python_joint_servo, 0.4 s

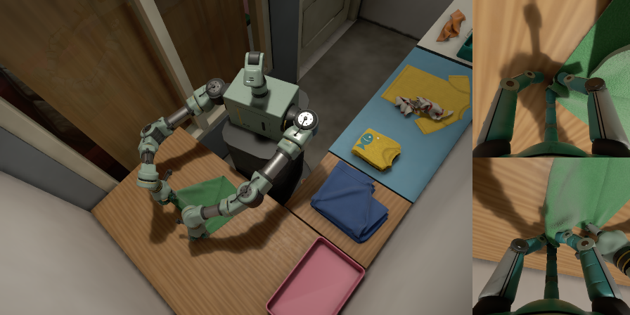R joints 75 37 -61 89 131 -140 37, 549 -239 967, 0 0 -100, 42 91 0, 6, tips 0 -9 148, 11 7 147, -9 6 148. L joints 79 -8 -103 45 -119 78 -102, 614 -76 798, 16 -5 -99, -71 -70 -8, 27, tips 0 21 146, 19 -11 147, -19 -12 146. Torso joints 360. Base. Camera 674 439 2204, -32 -35 -88, -50 85 -16
right.servo_j([1.317, 0.638, -1.068, 1.557, 2.295, -2.451, 0.639])
right.gripper.move(0.006)
right.move_thumb(0.000, -0.009, 0.148)
right.move_index(0.011, 0.007, 0.147)
right.move_middle(-0.009, 0.006, 0.148)
left.servo_j([1.379, -0.138, -1.796, 0.786, -2.068, 1.367, -1.775])
left.gripper.move(0.027)
left.move_thumb(0.000, 0.021, 0.146)
left.move_index(0.019, -0.011, 0.147)
left.move_middle(-0.019, -0.012, 0.146)
torso.move(0.360)
base.move(0.000, 0.000, 0.000)

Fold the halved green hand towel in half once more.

right.servo_j([1.317, 0.637, -1.068, 1.555, 2.295, -2.452, 0.638])
right.gripper.move(0.034)
right.move_thumb(0.000, 0.021, 0.127)
right.move_index(-0.022, -0.013, 0.119)
right.move_middle(0.024, -0.014, 0.117)
left.servo_j([1.375, -0.128, -1.801, 0.810, -2.077, 1.362, -1.756])
left.gripper.move(0.015)
left.move_thumb(0.000, 0.014, 0.146)
left.move_index(0.013, -0.007, 0.147)
left.move_middle(-0.013, -0.008, 0.146)
